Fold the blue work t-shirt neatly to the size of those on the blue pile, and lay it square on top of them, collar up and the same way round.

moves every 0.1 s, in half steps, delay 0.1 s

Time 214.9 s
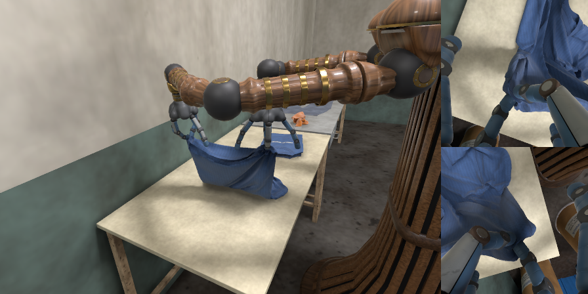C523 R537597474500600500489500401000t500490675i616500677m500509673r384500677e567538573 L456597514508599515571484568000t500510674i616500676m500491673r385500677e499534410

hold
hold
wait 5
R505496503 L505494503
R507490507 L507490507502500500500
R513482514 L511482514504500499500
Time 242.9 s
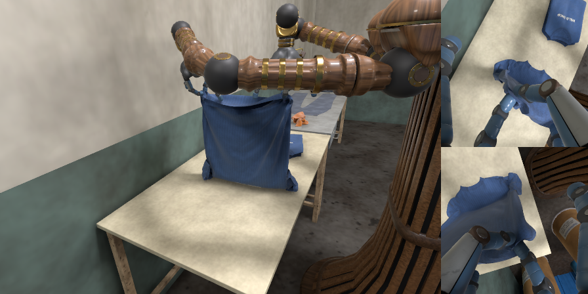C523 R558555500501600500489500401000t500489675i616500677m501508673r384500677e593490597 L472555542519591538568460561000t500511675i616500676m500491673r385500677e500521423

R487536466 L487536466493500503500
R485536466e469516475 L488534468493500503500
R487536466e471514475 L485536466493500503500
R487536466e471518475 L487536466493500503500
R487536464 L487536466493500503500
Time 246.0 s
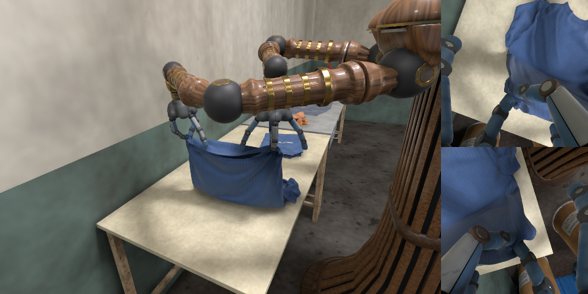C523 R541594466500600500489500401000t500489675i616500677m501508673r384500677e564509567 L456594508507599516572484568000t500510675i616500676m500491673r385500677e499534405

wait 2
R504502497 L502500500
R501504496 L501504496
R498510490500498500500 L498510490e500500500
R497516484 L495514485498502500500
R494522479500498500500 L492520479
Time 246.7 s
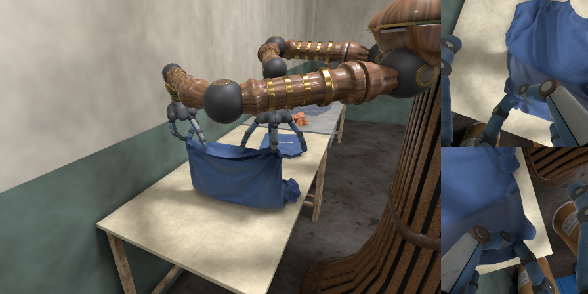C523 R540597464500600500490500400000t500489675i616500677m501508673r384500677e562511564 L455597506507599515572484567000t500510675i616500676m500491673r385500677e499534404

R491526475500496500500 L491526475498502502500
R488532470e487518472 L488532470496504503500
R485538464498496502500 L487538464496506503500
R484542460500494502500 L484542460496504503500e504516487
R484546456500494502500 L482546457494504503500
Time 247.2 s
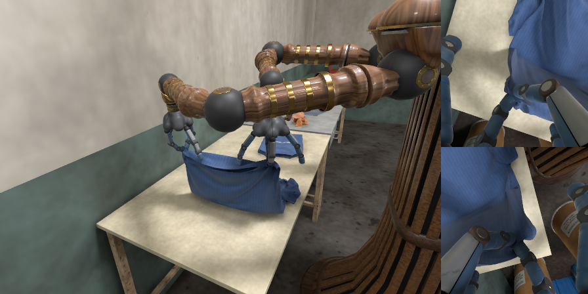C523 R536607455500600500495500400000t500489675i616500677m501508673r384500677e558517554 L450607497506599512575487565000t500510675i616500676m500491673r385500677e500539398

R481550455498496502500 L481548455494506503500
R481550455498496500500 L484548456496506503500
R482548457498494500500 L481548455497504505500
R484548456498494502500e491532451 L481546455495504505500
R481548455500494502500e490530447 L482546457494506503500
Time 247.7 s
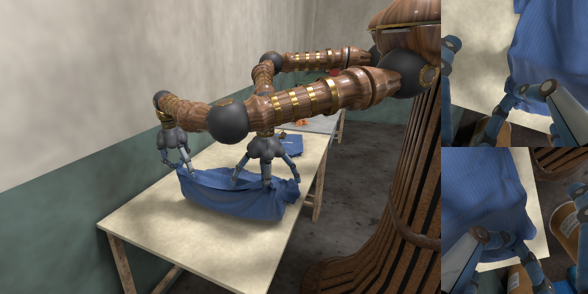C523 R530621442501600500500500400000t500489675i616500677m501508673r384500677e554527540 L444621484504600508578492562000t500510675i616500676m500491673r385500677e502544393

R481548455498494502500e492534447 L484548456496506503500
R483550454498494502500e494538448 L481550455496506503500
R479544455498494502500 L479542455497506505500e503512495
R484550456498492502500 L484548456496508503500e506516497
R484550456498492502500 L481546455496508503500e506520499
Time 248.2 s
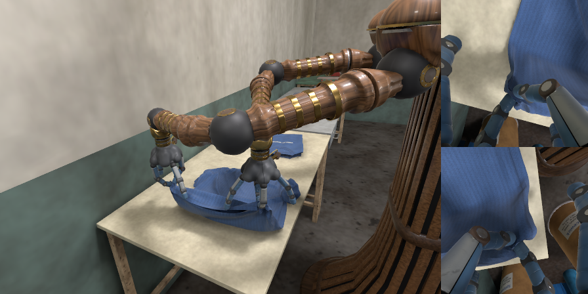C523 R523635429501600500506500400000t500489675i616500677m501508673r384500677e552536525 L437635471503600504582495556000t500510675i616500676m500491673r385500677e504550389

R481548455500492502500 L483548454496508503500e506522499
R479548455498492502500 L481546455496508503500
R481548455498490502500 L482548457496510503500
R483548454498490502500 L482548457496510503500
R481548455498492502500 L481546455498508502500
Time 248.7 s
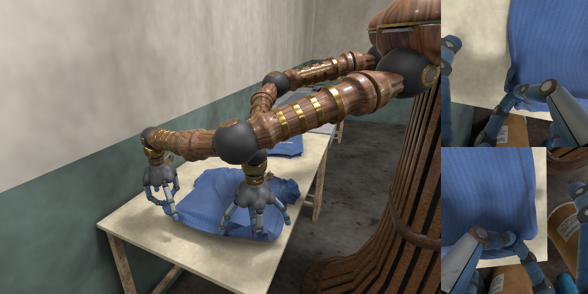C523 R517649416501600500515500401000t500489675i616500677m501508673r384500677e554546508 L431650458502600501587498549000t500510675i616500676m500491673r385500677e505556388

R482548457498492502500 L484546456498508502500
R484546460498492502500 L484544460498508502500e504518509
R487542464498492502500e520528435 L485540464498506502500e502514512
R488536470500494502500 L488534470498506502500
R489528476 L491528475
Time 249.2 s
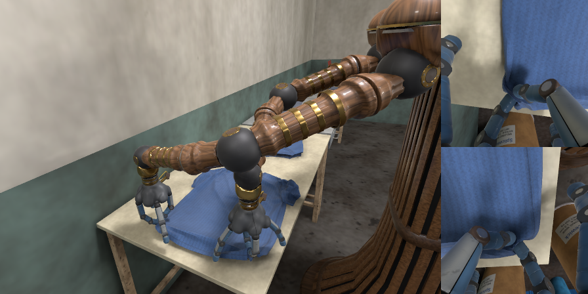C523 R511662405501600501522500403000t500489675i616500677m500508673r384500677e559554491 L426662447501600500591499542000t500510675i616500676m500491673r385500677e507561388

R494524481498498502500 L494522481498502502500
R497518484498496502500 L495516485498502502500
R498512490 L498510490
R501506496 L501506494
R502500500
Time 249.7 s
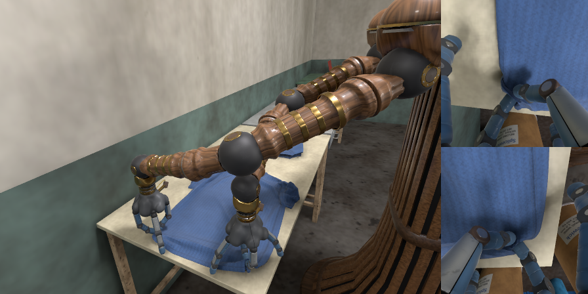C523 R510667401500600500524500403000t500489675i616500677m500508673r384500677e562558484 L424667443500600500591500541000t500510675i616500676m500491673r385500677e508563389

L502498502500502500500
L502496502
R502498502
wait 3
Rt500517489m500477483
Rt500509493i509500496m500486490r491500495
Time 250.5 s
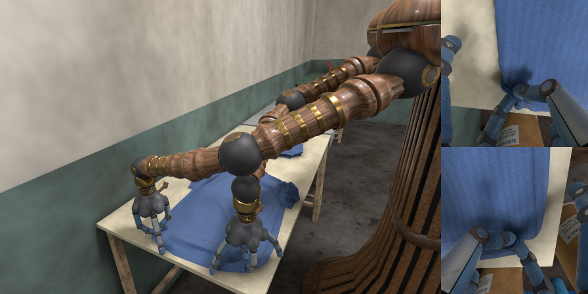C523 R510667401500600500524500403000t500489675i616500677m500508673r384500677e562558484 L424667443500600500591500540000t500510675i616500676m500491673r385500677e508563389

Rt500495501i517500491m500504501r483500491
Rt500487503i522500487m500515505r478500487
Rt500486504i516500489m499518506r481500487
Ri514500489r486500489
Rt500496501
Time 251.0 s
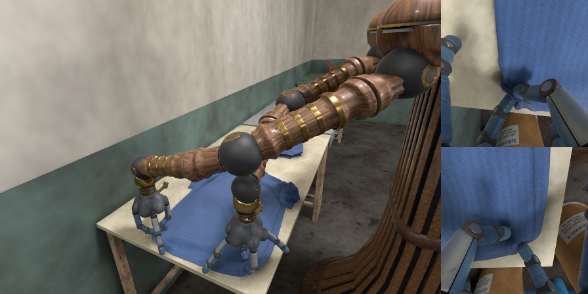C523 R510667401500600500524500403030t500475678i641500662m500524678r358500661e562558484 L424667443500600500591500540000t500510675i616500676m500491673r385500677e508563389

Rt500493500m500508500
Rt500493500m500507500
hold
hold
hold
Rt500497500m500504500
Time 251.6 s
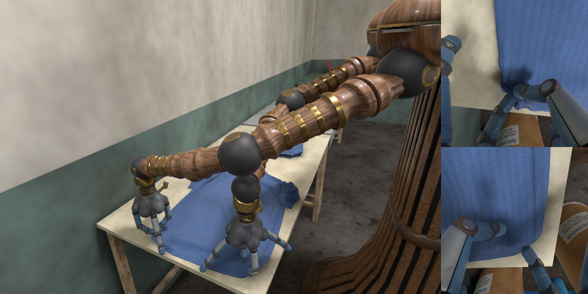C523 R510667401500600500524500403046t500467679i646500658m500533679r355500658e562558484 L424667443500600500591500540000t500510675i616500676m500491673r385500677e508563389

Rt500496500
hold
hold
R504496501t500498500m500502500
R502490502
R503482504
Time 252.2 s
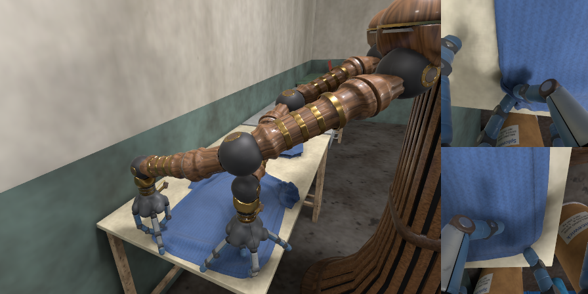C523 R510666401500600500524500403055t500462679i646500658m500537679r355500658e562558484 L424667443500600500591500540000t500510675i616500676m500491673r385500677e508563389

R503470506
R501462508
R501466506
hold
R504496501
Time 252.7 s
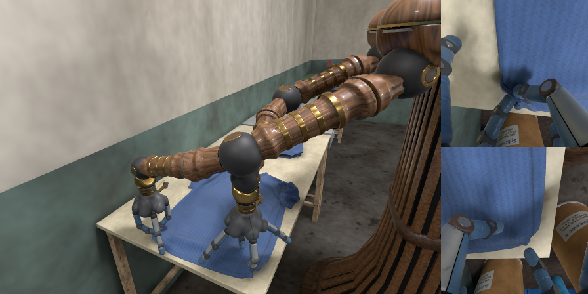C523 R509659402500600500524500403056t500462679i646500658m500538679r355500658e559554488 L424667443500600500591500540000t500510675i616500676m500491673r385500677e508563389

hold
hold
hold
R505498505e501498496
R506496511e499496504
R507494517500498500500e497498515
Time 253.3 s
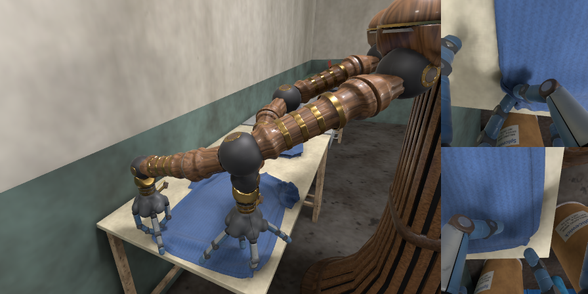C523 R510660403500600500524500403056t500462679i646500658m500538679r355500658e559553489 L424667443500600500591500540000t500510675i616500676m500491673r385500677e508563389

R511494524e494500523
R513494534500498500500e491496536
R514492542500496500500e490496545
R516492552500496500500e488492553
R516490560500496500500
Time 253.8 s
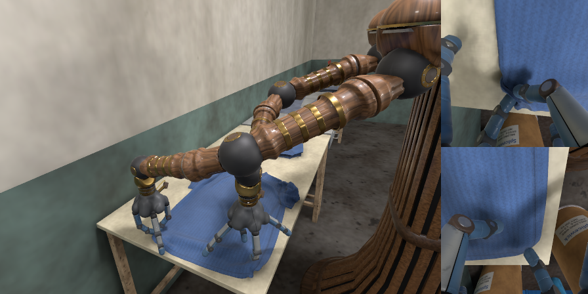C523 R512658411499600500527500404056t500462679i646500658m500538679r355500658e555551502 L424667443500600500591500540000t500510675i616500676m500491673r385500677e508563389

R515488566500494498500
R511486569500494498500
R509486570502494498500e496486562
R509484570502494498500
R507484570502492500500
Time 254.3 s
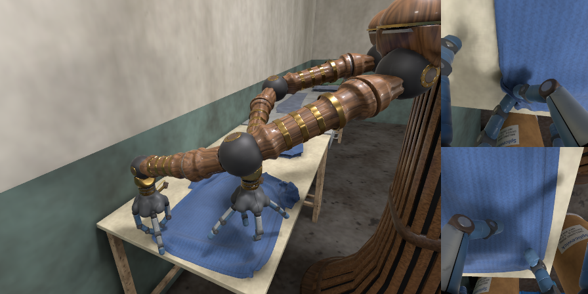C523 R515655430499600500532500405056t500462679i646500658m500538679r355500658e553547522 L424667443500600500591500540000t500510675i616500676m500491673r385500677e508564389

R503484571500488500500
R499482571500484498500e506488562
R497482572502484498500e507482558
R493480573502484500500e506482554
R490480575502484500500e509484555
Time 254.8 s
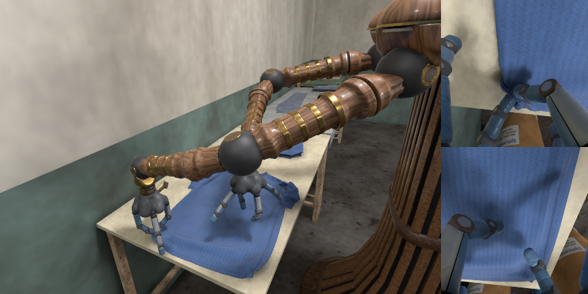C523 R515651450500600500544500410056t500462679i646500658m500538679r355500658e555542541 L424667443500600500591500540000t500510675i616500676m500491673r385500677e508564389

R486478576500484498500e510484555
R484476576500484498500
R478474579502484500500
R477474580502484500500
R473474581500484500500e515482546
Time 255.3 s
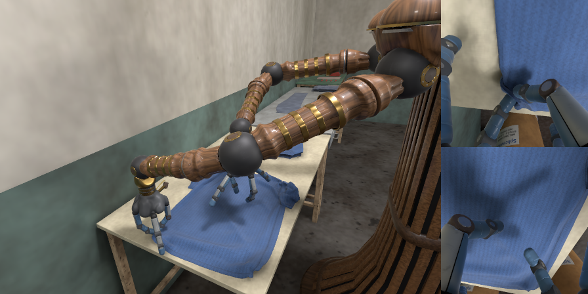C523 R510645471500600500558500419056t500462679i646500658m500538679r355500658e560537558 L424667443500600500591500540000t500510675i616500676m500491673r385500677e508563389

R469474583500486500500
R465472584500486500500
R463470584500484500500
R461468585502484500500e517482533
R457468586502484500500e513482526
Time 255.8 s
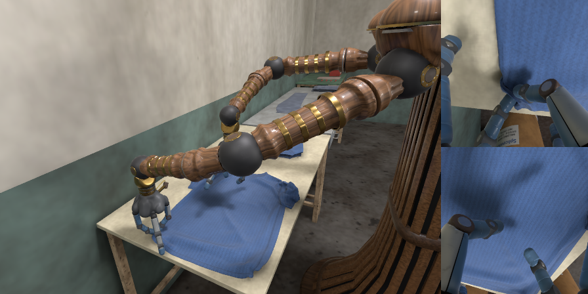C523 R500637495500600499570500429056t500462679i646500658m500538679r355500658e565531571 L424667443500600500591500540000t500510675i616500676m500491673r385500677e508563389

R455466586500484500500e513486524
R452466589500484500500e510492519
R449466587500486502500e507492513
R451468583500486502500
R457470571500488502500
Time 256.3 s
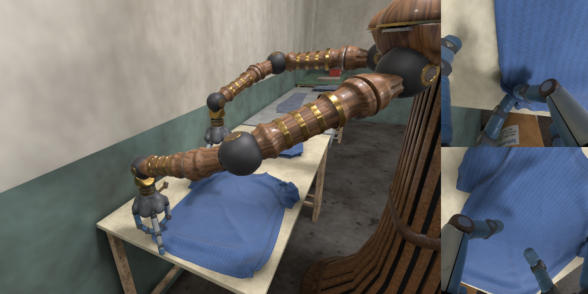C523 R486628519500600499580500441056t500462679i646500658m500538679r354500658e569527578 L424668443500600500591500540000t500510675i616500676m500491673r385500677e508563389

R463474562502490500500
R469478549502492500500
R477482537500494502500e494498491
R487490527500496502500
R493492518
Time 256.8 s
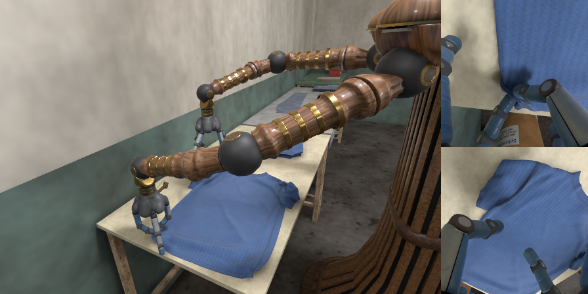C523 R477622533500600499585499448056t500462679i646500658m500538679r354500658e569526578 L424667443500600500591500540000t500510675i616500676m500491673r385500677e508563389

R499496506
hold
hold
hold
R502502502e494512491 L504496501e496502513
R502510502e494518491 Le496506509
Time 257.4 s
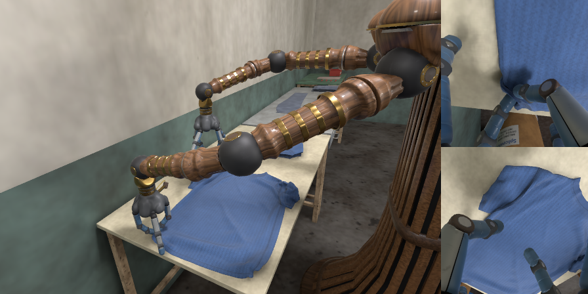C523 R476622534500600500586500448056t500462679i646500658m500538679r354500658e569527578 L424667443500600500591500540000t500510675i616500677m500491673r385500677e508563388

R504516501e494524491 Le495512507
R502520500e494528491 L502494500e495514507
R502524502e494534491 L502494500e495516505
R504528501e495538493 Le495518505
R504532501e495542493 Le494520503
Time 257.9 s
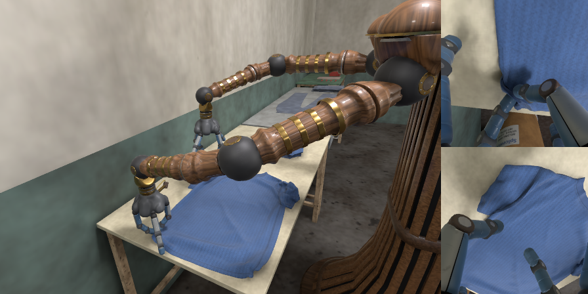C523 R476628535500600500585500448056t500462679i646500658m500538679r354500658e569533577 L424667443500600500591500540000t500510675i616500677m500491673r385500677e507567385

R502534500e494546491 Le494522503
R502538500e494548491 Le494524503
R504540501e494548491 Le494522503
R504540501e497548493 Le494524503
R504538501e495548493 Le494524503
